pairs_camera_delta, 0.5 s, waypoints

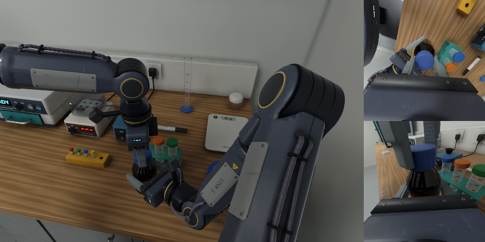R -118 143 643, -73 -26 64, 67 -46 58, 69. L -104 90 585, -1 78 62, -13 -62 77, 46. Camera 599, 1 -78 -62

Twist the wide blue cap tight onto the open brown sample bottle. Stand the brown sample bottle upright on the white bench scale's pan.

R: position x=+0 y=-1 z=-1 rotation rx=-0.2 ry=-0.1 rz=+0.0 grip=-10 | L: position x=-1 y=+1 z=+2 rotation rx=-0.7 ry=+49.8 rz=+40.0 grip=-10
